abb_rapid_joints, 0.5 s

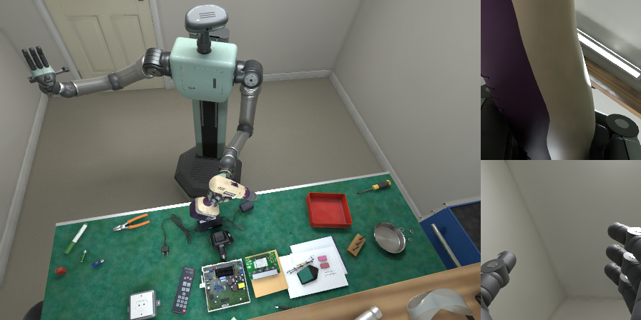R joints -20 49 52 104 20 54 109, 375 -563 1399, 36 44 82, -63 -54 56, 91, tips 0 -55 145, 23 53 147, 0 53 147, -23 53 147. L joints 7 3 -14 109 11 -12 -70, 700 153 1073, 97 -7 22, 14 93 -35, 0, tips 0 -4 132, 23 -5 140, 0 -11 144, -23 -3 140. Torso joints 724. Camera 1168 194 2083, -56 3 -83, -8 99 9
T_ROB_R: MoveAbsJ [-20.4,48.6,52.2,104.3,19.8,54.3,109.0], vmax, fine, tool0;
T_ROB_R: g_MoveTo 91.0;
T_ROB_R: Set_thumb [0.0,-55.3,144.9];
T_ROB_R: Set_index [23.0,53.4,146.8];
T_ROB_R: Set_middle [0.0,53.4,146.8];
T_ROB_R: Set_ring [-23.0,53.4,146.8];
T_ROB_L: MoveAbsJ [6.7,2.5,-13.9,109.3,10.5,-12.3,-69.6], vmax, fine, tool0;
T_ROB_L: g_MoveTo 0.0;
T_ROB_L: Set_thumb [0.0,-3.8,132.0];
T_ROB_L: Set_index [23.0,-5.4,139.9];
T_ROB_L: Set_middle [0.0,-11.1,144.5];
T_ROB_L: Set_ring [-23.0,-3.1,140.1];
Set_torso [724.1];

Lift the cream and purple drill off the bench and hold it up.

T_ROB_R: MoveAbsJ [-20.8,48.2,52.7,104.9,19.6,54.1,109.0], vmax, fine, tool0;
T_ROB_R: g_MoveTo 91.6;
T_ROB_R: Set_thumb [0.0,-55.7,144.8];
T_ROB_R: Set_index [23.0,53.8,146.8];
T_ROB_R: Set_middle [0.0,53.8,146.8];
T_ROB_R: Set_ring [-23.0,53.8,146.8];
T_ROB_L: MoveAbsJ [7.0,2.6,-13.7,110.7,10.4,-15.5,-69.7], vmax, fine, tool0;
T_ROB_L: Set_thumb [0.0,-22.0,119.6];
T_ROB_L: Set_index [23.0,4.0,136.5];
T_ROB_L: Set_middle [0.0,9.3,134.1];
T_ROB_L: Set_ring [-23.0,9.9,134.5];
